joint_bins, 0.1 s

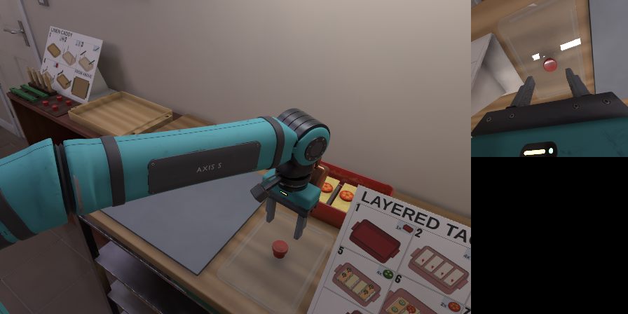R joints 4 -8 104 0 84 -19, 577 -41 116, 0 0 -100, -26 97 0, 62. Camera 208 -360 620, 48 67 -57, 82 -56 3

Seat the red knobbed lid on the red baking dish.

128 129 135 128 120 128 144
